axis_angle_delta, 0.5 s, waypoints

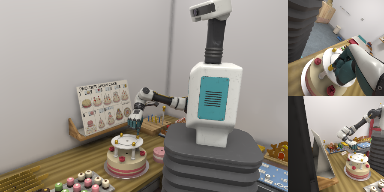R 342 -257 187, -6 26 -96, 5 96 26, 0, tips 21 44 80, 17 48 124, 6 44 74, -10 40 66, -22 38 59. Base. Camera 69 837 691, 21 -95 -25, -97 -23 4

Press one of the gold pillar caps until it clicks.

position: -0.2 -0.4 -1.5; rotation: -0.15 0.99 -0.05 0.9; thumb: 0.1 0.0 0.0; index: 0.0 0.2 0.1; middle: 0.0 0.0 0.0; ring: 0.0 0.0 0.0; little: 0.0 0.0 0.1
base: 0.0 0.0 0.0
